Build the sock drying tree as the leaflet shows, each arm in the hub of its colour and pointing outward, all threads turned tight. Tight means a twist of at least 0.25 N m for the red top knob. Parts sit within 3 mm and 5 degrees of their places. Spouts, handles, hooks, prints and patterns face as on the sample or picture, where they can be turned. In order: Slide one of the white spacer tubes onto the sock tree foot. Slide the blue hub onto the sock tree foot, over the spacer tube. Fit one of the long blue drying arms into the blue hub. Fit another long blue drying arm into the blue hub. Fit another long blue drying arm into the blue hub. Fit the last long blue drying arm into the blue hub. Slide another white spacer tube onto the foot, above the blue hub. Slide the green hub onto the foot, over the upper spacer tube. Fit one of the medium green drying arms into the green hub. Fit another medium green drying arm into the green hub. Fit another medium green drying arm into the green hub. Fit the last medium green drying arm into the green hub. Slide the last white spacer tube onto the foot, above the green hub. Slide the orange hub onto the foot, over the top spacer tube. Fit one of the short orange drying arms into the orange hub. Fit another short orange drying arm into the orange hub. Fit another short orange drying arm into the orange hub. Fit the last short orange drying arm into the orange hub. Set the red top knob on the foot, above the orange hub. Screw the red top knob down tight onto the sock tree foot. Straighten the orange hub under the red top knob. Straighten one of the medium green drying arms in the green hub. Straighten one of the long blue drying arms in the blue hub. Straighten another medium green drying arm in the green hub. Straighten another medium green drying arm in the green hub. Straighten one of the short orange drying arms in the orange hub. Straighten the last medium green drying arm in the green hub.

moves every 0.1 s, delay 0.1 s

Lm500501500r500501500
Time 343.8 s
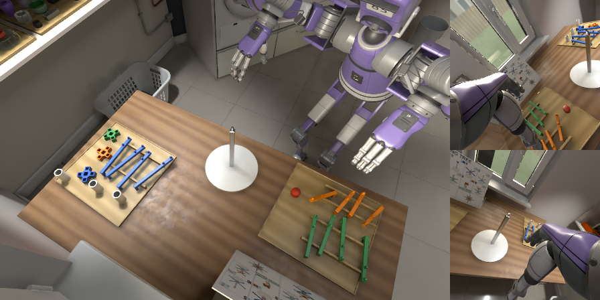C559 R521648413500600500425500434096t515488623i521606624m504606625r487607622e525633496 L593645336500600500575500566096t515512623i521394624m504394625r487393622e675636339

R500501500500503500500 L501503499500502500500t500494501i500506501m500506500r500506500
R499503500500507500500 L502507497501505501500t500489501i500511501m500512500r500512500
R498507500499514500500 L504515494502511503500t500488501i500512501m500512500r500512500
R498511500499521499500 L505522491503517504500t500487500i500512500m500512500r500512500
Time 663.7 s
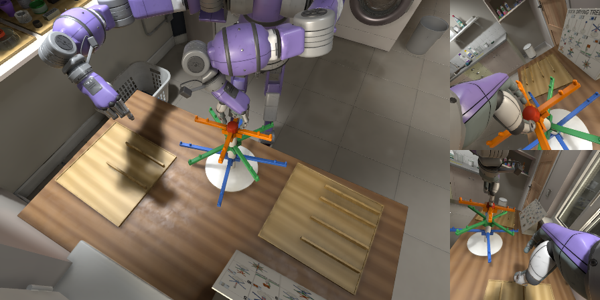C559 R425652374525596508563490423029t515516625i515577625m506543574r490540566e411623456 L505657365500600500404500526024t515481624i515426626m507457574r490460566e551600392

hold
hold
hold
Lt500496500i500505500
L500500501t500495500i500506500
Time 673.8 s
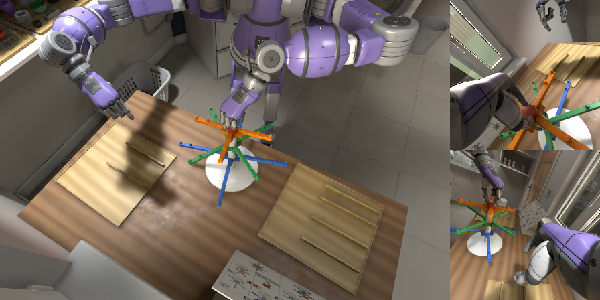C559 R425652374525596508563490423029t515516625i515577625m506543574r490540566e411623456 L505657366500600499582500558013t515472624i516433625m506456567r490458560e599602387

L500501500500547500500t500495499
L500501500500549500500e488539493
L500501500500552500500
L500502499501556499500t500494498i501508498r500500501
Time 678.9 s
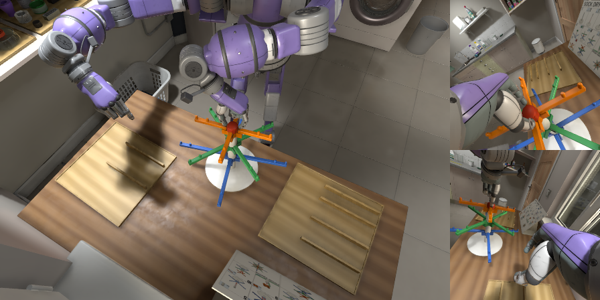C559 R425652374525596508563490423029t515516625i515577625m506543574r490540566e411623456 L505657366500600500403500522017t515476625i515430626m507457574r490460566e551600393

L501500500500544500500t500496499i500504499e529500487
L501500500500555500500t500491498i501508498m500500497r500500497
L500500500500557500500t499488497i501510497e541488490
L500500500500558500500m500500497r500500497
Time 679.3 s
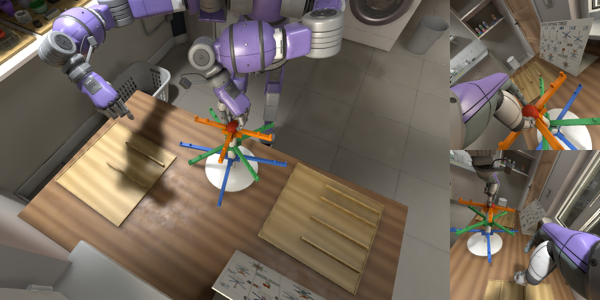C559 R425652374525596508563490423029t515516625i515577625m506543574r490540566e411623456 L505657365500600500425500566015t517475625i515433625m507457573r490460565e560599389

L500500501500558500500t498488497i501510498m500500497r500500497
L501501500500557500500t498493498i501506499m500500497
L501501500500556500500m500500497r500500497
L501501500500558500500m500500497r500499498
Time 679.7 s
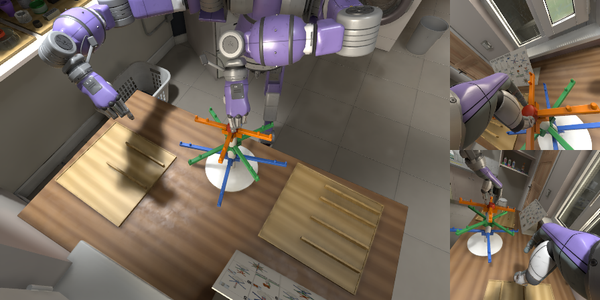C559 R425652374525596508563490423029t515516625i515577625m506543574r490540566e411623456 L505657366500600500497500600013t516473624i515433625m507456569r490460561e579596386

L501500500501556500500
L501500499500541500500e531510501
L500500499500526501500
L500501499500517501500t498494499i501508498m500500501
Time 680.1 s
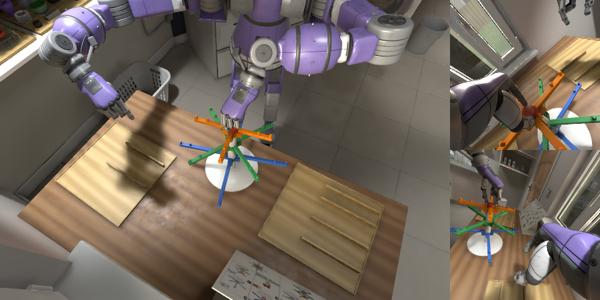C559 R425652374525596508563490423029t515516625i515577625m506543574r490540566e411623456 L505657366500600499565500576013t516473624i515432625m507456566r490459559e597602386

L500501499501515500500
L500501499501516500500
L500501499501516500500
L500501500500516500500
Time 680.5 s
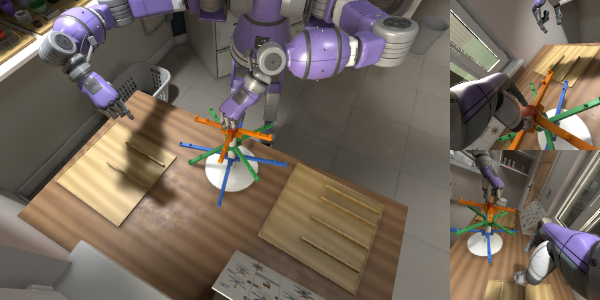C559 R425652374525596508563490423029t515516625i515577625m506543574r490540566e411623456 L505657366500600500583500556013t515473624i515433625m507457567r490459559e601604387

L500501500500525500500
L500501500500537500500
L500501499500545500500e492531495
L500501499500551500500e480538493
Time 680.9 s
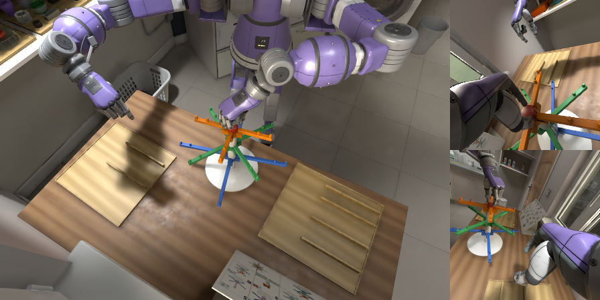C559 R425652374525596508563490423029t515516625i515577625m506543574r490540566e411623456 L505657366500600500598500519013t515473624i515433625m507457567r490459559e601612386

L500501499500555500500
L499502500500557500500
L499501500500551500500
L499501501500532500500
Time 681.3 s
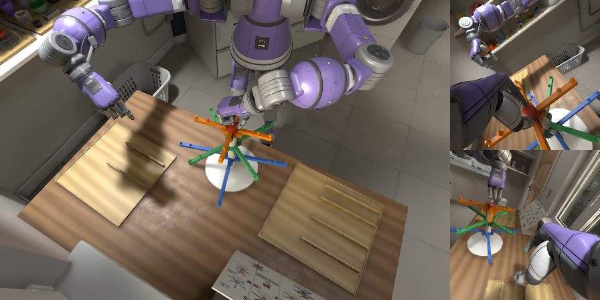C559 R425651374525597508563490423029t515516625i515577625m506543574r490540566e411623456 L505657366499600500584500446013t515473624i515433625m507457567r490459559e585621383

L499501500500512499500
L500501500
hold
Lt499495499i500504499
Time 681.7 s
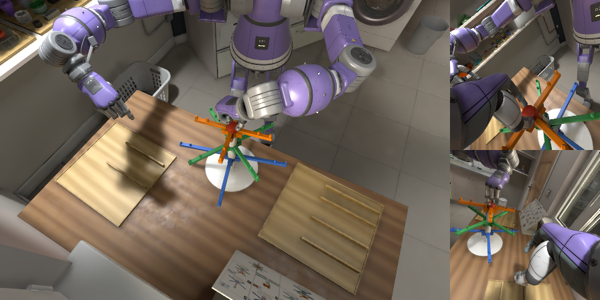C559 R425652374525596508563490423029t515516625i515577625m506543574r490540566e411623456 L505657366499600500573501432013t515473624i515434625m507457567r490459559e582621383

Lt500499500i500501500
L499501500500500500500t500501500i500499500
Lt500502500i500499500
Lt500502500i500498500
L500501500t500502500i500497500
Lt499505500i500495500m500500502r500500502
Lt499506500m500500504r500501504
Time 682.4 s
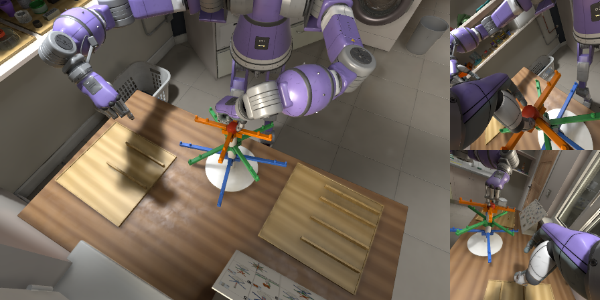C559 R425652374525596508563490423029t515516625i515577625m506543574r490540566e411623456 L505657366500600500573500432017t516476624i515431625m507456567r490459559e582621383

Lt499504500i500497500m499500505r500501505
Lt500501500m499500504r500501504
L500499500500498500500m500500503r500500503
L500497500500492500500i500499500m500500502
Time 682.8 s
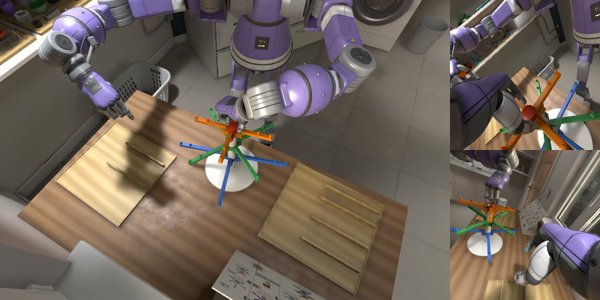C559 R425652374525596508563490423029t515516625i515577625m506543574r490540566e411623456 L505657366500600500573500432024t515481624i515427625m506457572r490460564e582621383

L500496500500482500500e519494500
L501497500500466500500
L501499500500454500500
L501501500500448500500
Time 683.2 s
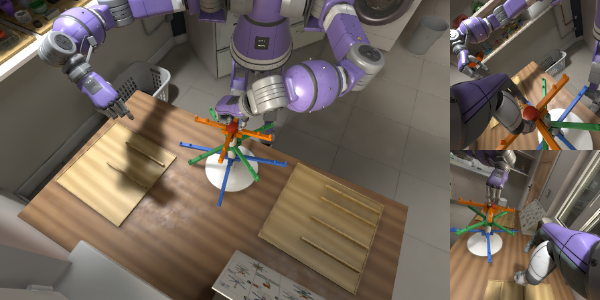C559 R425652374525596508563490423029t515516625i515577625m506543574r490540566e411623456 L505656366500600500588500452024t515481624i515426625m506457574r490460566e589619383

L500500500500448501500e528479505
L500500501500450501500
L500499501500451501500e507480503
L500500500501449500500e494490500
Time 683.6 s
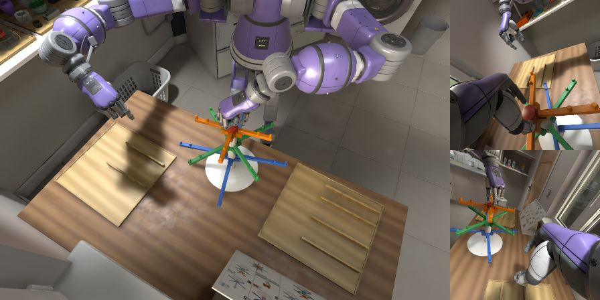C559 R425652374525596508563490423029t515516625i515577625m506543574r490540566e411623456 L505657366501600499597500523024t515481624i515426625m506457574r490460566e601612386

L499500500501447500500
L499499499500446501500
L499500499499446500500
L500500499500445500500e455489499
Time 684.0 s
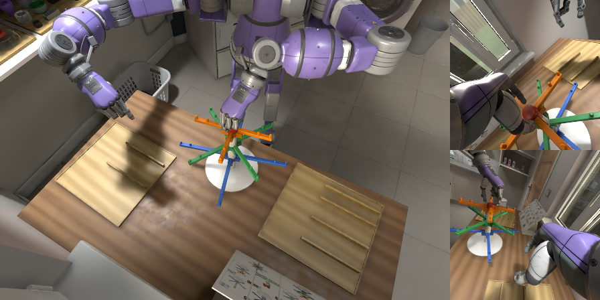C559 R425652374525596508563490423029t515516625i515577625m506543574r490540566e411623456 L505657366500600501558499582024t515481624i515426625m506457574r490460566e596608385

L500500500500445500500e451486502
L500500500500445499500e448485506
L500500501500445499500e447477512
L500500500500445499500e449476516
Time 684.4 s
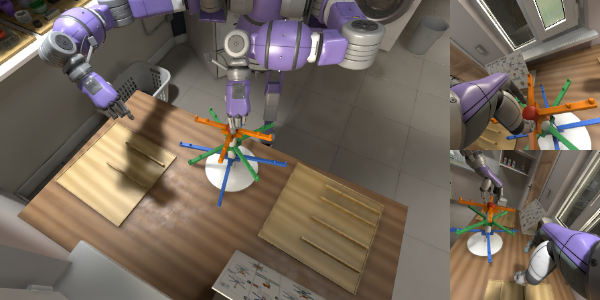C559 R425652374525596508563490423029t515516625i515577625m506543574r490540566e411623456 L505656365499600500476500597024t515481624i515426625m506457574r490460566e572600386

L501499500500446499500
L500500500501446499500
L500500500501448500500e464509511
L500502500500460500500e473502511
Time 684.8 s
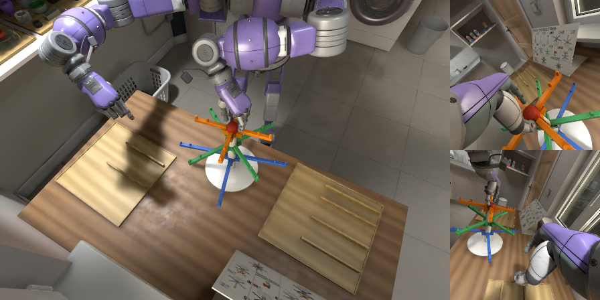C559 R425652374525596508563490423029t515516625i515577625m506543574r490540566e411623456 L505656365500600500420500561024t515481624i515426625m506457574r490460566e559599389

L500503500499473500500
L500503501500487500500e491500504
hold
hold
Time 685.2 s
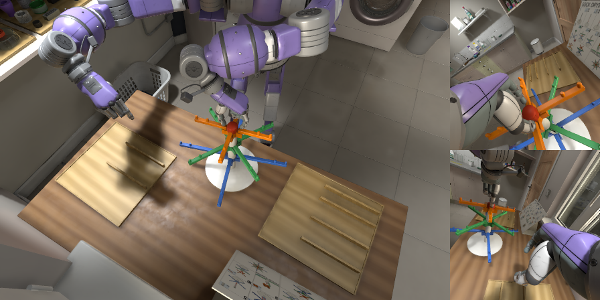C559 R425652374525596508563490423029t515516625i515577625m506543574r490540566e411623456 L505657366500600500403500522024t515481624i515426625m506457574r490460566e550600392

hold
hold
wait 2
L501501499
hold
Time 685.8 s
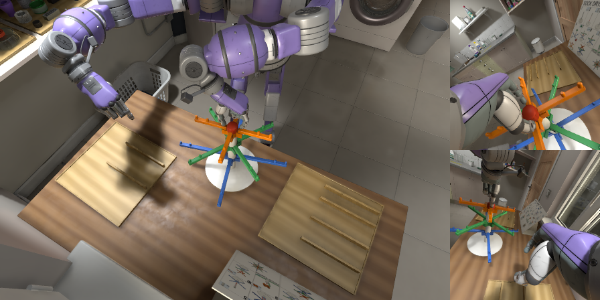C559 R425652374525596508563490423029t515516625i515577625m506543574r490540566e411623456 L505657366500600500403500522024t515481624i515426625m506457574r490460566e551600392

hold
hold
L500500501t500495500i500504500
L499499501i500509500
Lt500495500i500504500
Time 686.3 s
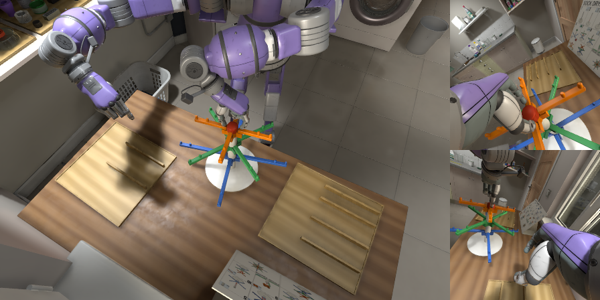C559 R425652374525596508563490423029t515516625i515577625m506543574r490540566e411623456 L506658365500600500403500522023t515480624i515426625m506457574r490460566e551600392

L500500500500503499500t500496500i500504500
L500500500500522500500t500496500i500504500e513499494
L500500500500543500500t500499500i500501500e528499488
L501500500500556500500t500495499i501505499m500500499r500500499
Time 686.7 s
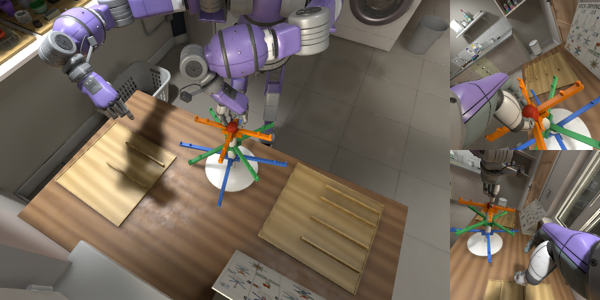C559 R425652374525596508563490423029t515516625i515577625m506543574r490540566e411623456 L505657365500600500405500533016t516475625i515432625m506457574r490460566e552600392

L500501500499558500500t499491497i501510497m500500497r500500497
L500500501500557500500t499489497i501510497e546489491
L500500501500557500500t499488497i501511497m500500497r500500497
L500500501500557500500t499494499i501506499m500500497r500500497
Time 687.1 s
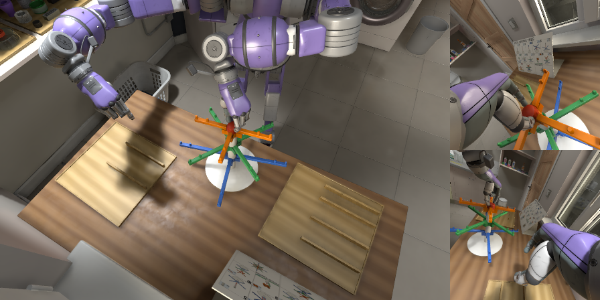C559 R425652374525596508563490423029t515516625i515577625m506543574r490540566e411623456 L505657365500600500458501591013t516473624i515433625m506457572r490460563e569597388

L500501500501557500500m500500497
L500501500501558500500t499495499i501507499m500500497r500499498
L500501500501557501500e548513500
L500501501501554501500
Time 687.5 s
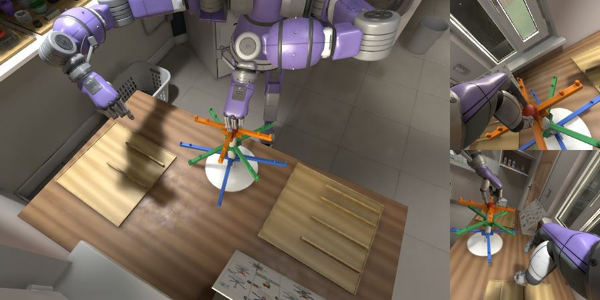C559 R425652374525596508563490423029t515516625i515577625m506543574r490540566e411623456 L505657366501600500536500593013t516473624i515433625m506457568r490459560e589599386

L500501500501550500500
L500501500501548500500
L500501500501547501500
L500501500501547501500e497533495
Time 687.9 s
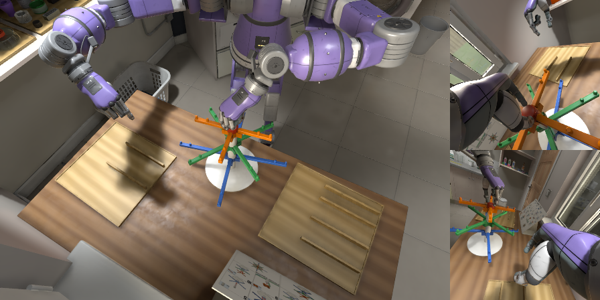C559 R425652374525596508563490423029t515516625i515577625m506543574r490540566e411623456 L505657366501600499589500545013t515473624i515433625m506457567r490459560e601605387

L499501500500549500500e482543493
L500502500500553499500t500494499i501508498
L500502500500556500500
L500501500500554500500m500499500
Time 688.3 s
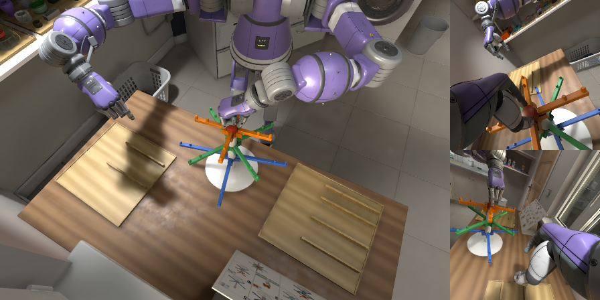C559 R425652374525596508563490423029t515516625i515577625m506543574r490540566e411623456 L505657366500600500597500478013t515473624i515433625m506457567r490459560e596619384

L499501501501536500500
L499501501501515499500
hold
hold
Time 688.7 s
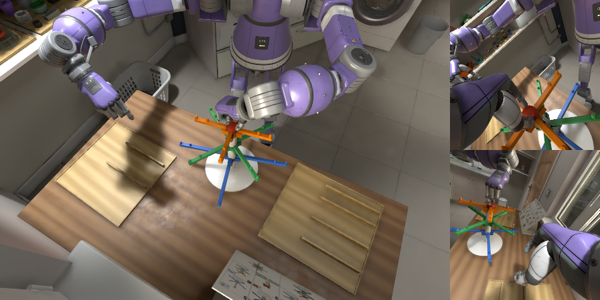C559 R425652374525596508563490423029t515516625i515577625m506543574r490540566e411623456 L505657366499600501574501432013t516473624i515435625m506456567r490459560e582622383

Lt500495499i501504499
Lt500498500i500501500
Lt500501500i500499500
Lt500501500i500499500
L500502500t500502500i500498500
Lt500502500i500497500
Lt500506500i500494500m500500501r500500501
